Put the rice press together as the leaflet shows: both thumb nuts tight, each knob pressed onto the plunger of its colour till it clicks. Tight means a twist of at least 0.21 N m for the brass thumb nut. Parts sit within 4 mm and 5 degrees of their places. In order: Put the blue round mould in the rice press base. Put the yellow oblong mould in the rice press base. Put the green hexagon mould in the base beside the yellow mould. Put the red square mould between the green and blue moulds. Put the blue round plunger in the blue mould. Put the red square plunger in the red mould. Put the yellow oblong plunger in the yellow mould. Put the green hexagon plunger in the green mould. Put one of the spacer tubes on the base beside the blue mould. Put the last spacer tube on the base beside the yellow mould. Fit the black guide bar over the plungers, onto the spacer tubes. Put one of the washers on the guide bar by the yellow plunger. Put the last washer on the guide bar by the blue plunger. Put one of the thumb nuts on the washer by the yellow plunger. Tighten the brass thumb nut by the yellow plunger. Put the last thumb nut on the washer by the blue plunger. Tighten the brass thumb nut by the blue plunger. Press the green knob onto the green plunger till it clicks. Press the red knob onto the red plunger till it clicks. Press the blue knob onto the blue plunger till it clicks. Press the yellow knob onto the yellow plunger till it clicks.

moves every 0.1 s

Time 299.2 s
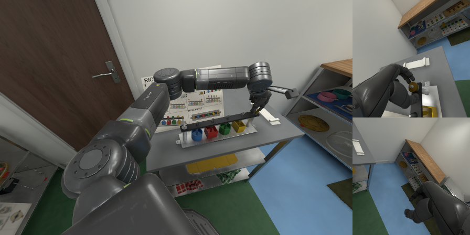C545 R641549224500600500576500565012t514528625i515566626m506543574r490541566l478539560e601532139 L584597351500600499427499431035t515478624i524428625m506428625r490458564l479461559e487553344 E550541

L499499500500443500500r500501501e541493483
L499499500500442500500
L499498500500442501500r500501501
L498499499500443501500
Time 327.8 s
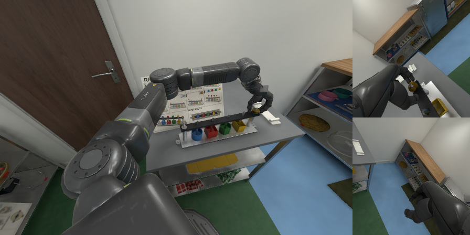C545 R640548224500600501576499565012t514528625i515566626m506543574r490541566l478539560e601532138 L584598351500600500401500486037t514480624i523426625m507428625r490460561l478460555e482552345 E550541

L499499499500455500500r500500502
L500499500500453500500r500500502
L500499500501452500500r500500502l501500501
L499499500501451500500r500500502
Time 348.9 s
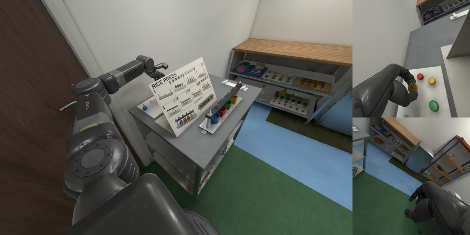C545 R641548224500600500576499565012t514528625i515566626m506543574r490541566l478539560e601532139 L467600422509599491475494403020t515471624i524437625m507434626r490458556l478458551e418553335 E550541

L514446480497502498500t501481494r500499499
L516447478500501502500t501480494i498507498m499513495
L518447477503501504500
L519448477504500506500
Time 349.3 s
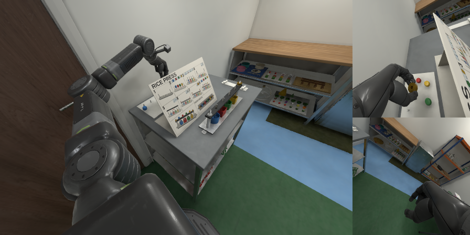C545 R641548224500600500576499565012t514528625i515566626m506543574r490541566l478539560e601532139 L474578414506600493474495404020t515471624i523437625m506435626r490457556l478458551e417551335 E550541

Re500500501 L520447477505500507500e510489506
L521447477505500507500
L522448478504500506500
L525455475503500504500
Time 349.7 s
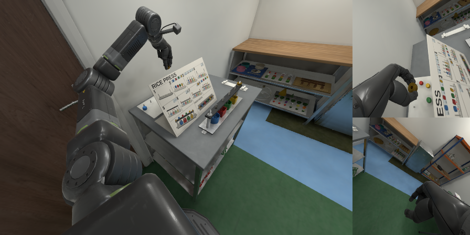C545 R641549224500600500576499565012t514528625i515566626m506543574r490541566l478539560e601532139 L482557405498600499474499403020t515471624i523437625m506435626r490457556l478458551e422547338 E550541

L530464470502501502500
L534479466501503500500
L536497464500504499500
L536511462499504498500e504499501
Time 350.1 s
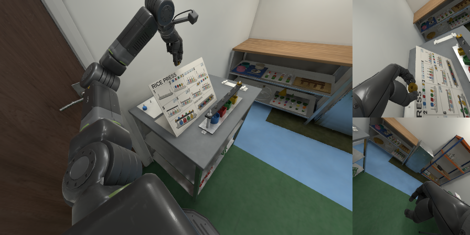C545 R641549224500600500576499565012t514528625i515566626m506543574r490541566l478539560e601532139 L497551391498600501471500404020t515471624i523437625m506435626r490457556l478458551e428544340 E550541

L535521462499503498500e502500501
L534526461500503499500
L532529463
L531532463500500501500
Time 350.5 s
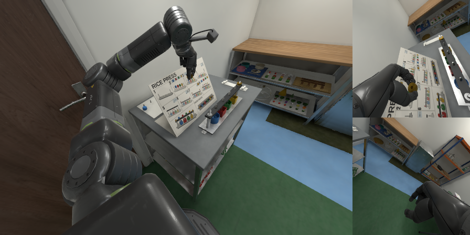C545 R641549224500600500576499565012t514528625i515566626m506543574r490541566l478539560e601532139 L511562375499600502468501405020t515471624i523437625m506435626r490457556l478458551e430544341 E550541

L531533463500499501500
L531533465501498501500
L531533465501497500500
L530532466500495499500e529502509
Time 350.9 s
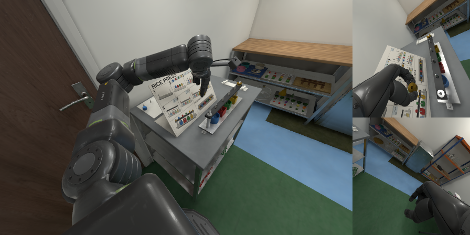C545 R641549224500600500576499565012t514528625i515566626m506543574r490541566l478539560e601532139 L522575362497600503470502405020t515471624i523437625m506435626r490457556l478458551e439546345 E550541

L527529469499494498500t501481494i499508497m500512495e530500507
L521526477499495497500
L512523487500497498500
L503518495t501480493m500513494
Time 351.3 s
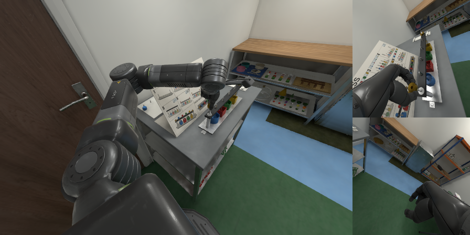C544 R641549224500600500576500565012t514528625i515566626m506543574r490541566l478539560e601532139 L532588352500600502477502403020t515471624i523437625m506435626r490457556l478458551e449547347 E550541

L500507498t502478492i499509497
Lm499514494
L499499500t502477492
Li498510497
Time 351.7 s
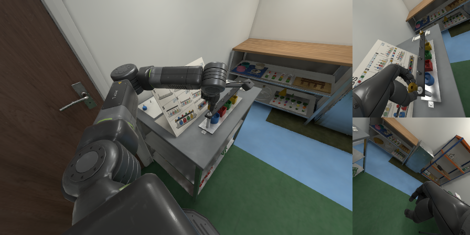C545 R641549224500600500576499565012t514528625i515566626m506543574r490541566l478539560e601532139 L532589352500600502477502403020t516471624i524437624m506435625r490457556l478458551e449548347 E550541

Lt501477492
hold
hold
L498499500
Lt501478493i499509497
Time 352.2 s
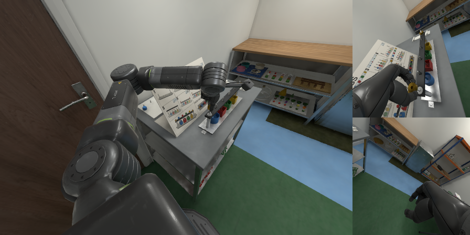C545 R641549224500600500576499565012t514528625i515566626m506543574r490541566l478539560e601532139 L532589352500600502477502403020t516471624i523437625m506435625r490457556l478458551e449548347 E550541

hold
L499499500
Lt500479493m500513495
hold
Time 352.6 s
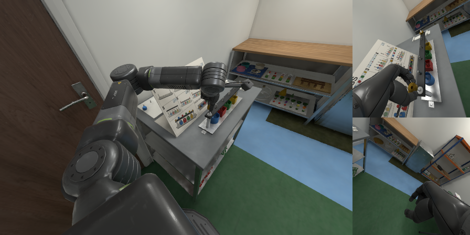C545 R641549224500600500576499565012t514528625i515566626m506543574r490541566l478539560e601532139 L531589352500600502477502403020t516471624i524437625m506435625r490457556l478458551e449548347 E550541

L500502501499500499500t500480493i498508497m500512495
L501504501498500499500
L500505501
L500505500t501479493i499509497m500513495
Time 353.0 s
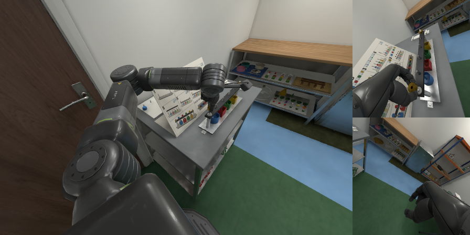C545 R641549224500600500576499565012t514528625i515566626m506543574r490541566l478539560e601532139 L532591353501600501477501403020t515471624i523437624m506435625r490457556l478458551e449549347 E550541

L499503499t501477492i499510497m500514494
hold
L499499500
hold
hold
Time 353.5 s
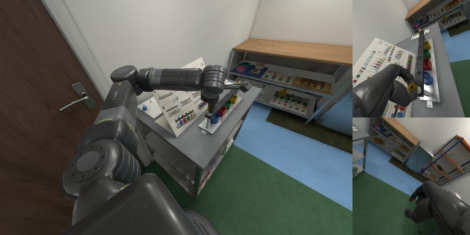C545 R641549224500600500576499565012t514528625i515566626m506543574r490541566l478539560e601532139 L532592353501600501477501403020t515471624i523437624m506435625r490457556l478458551e449549347 E550541

L499505500
L499510501499500501500
L498511501t500478493i498509497m500513495
L499508501
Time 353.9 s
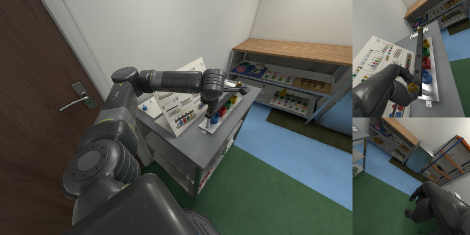C544 R641549224500600501576499565012t514528625i515566626m506543574r490541566l478539560e601532139 L532596353500600500477500403020t515471624i523437624m506435625r490457556l478458551e449550347 E550541

L498505501
hold
hold
L498499501500518500500t500479493i499508498m499511496
